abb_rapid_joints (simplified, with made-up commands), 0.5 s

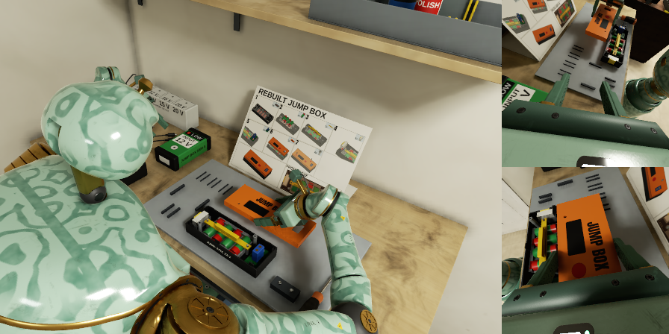R joints 68 27 -60 85 -102 79 -76, 527 -6 92, -9 78 -63, 99 11 0, 95. L joints 34 46 23 93 161 -150 -172, 454 401 201, 25 -77 -58, -95 -30 0, 54. Torso joints 285. Base. Camera -56 -440 804, 59 52 -61, 69 -72 5
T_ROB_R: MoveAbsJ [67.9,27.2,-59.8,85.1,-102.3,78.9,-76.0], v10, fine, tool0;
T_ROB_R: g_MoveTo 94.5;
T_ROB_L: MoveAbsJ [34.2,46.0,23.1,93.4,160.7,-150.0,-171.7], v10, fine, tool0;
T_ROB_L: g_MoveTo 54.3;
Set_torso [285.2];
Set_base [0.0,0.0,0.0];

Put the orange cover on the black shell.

T_ROB_R: MoveAbsJ [66.4,28.2,-59.6,89.6,-103.3,77.2,-72.6], v40, fine, tool0;
T_ROB_R: g_MoveTo 85.7;
T_ROB_L: MoveAbsJ [34.1,46.0,23.2,93.4,160.7,-150.0,-171.7], v10, fine, tool0;
Set_base [0.1,0.0,0.0];
